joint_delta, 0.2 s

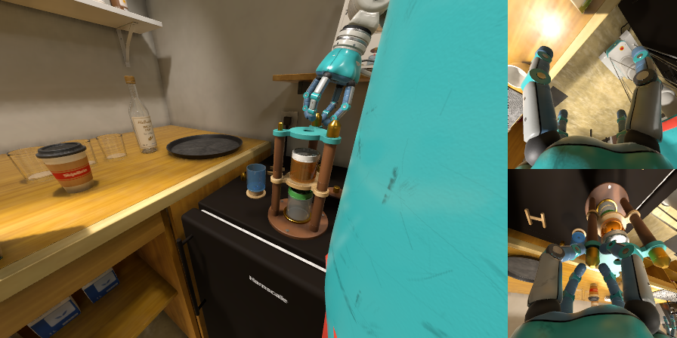R joints -42 67 61 134 98 -97 -58, 213 -494 249, 25 14 -96, 24 95 20, 32, tips 0 -23 123, 23 0 124, 0 23 123, -23 0 123. L joints 91 38 -65 87 -84 99 -22, 477 104 288, 0 0 -100, 0 -100 0, 126, tips 0 73 123, 73 0 123, 0 -73 123, -73 0 123. Torso joints 526. Base. Head -58 25. Camera 125 -78 303, 48 -77 -42, -85 -53 0

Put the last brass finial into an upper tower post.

R502507516498514490506505t500496500i504500500m500504500r496500500 B500500500
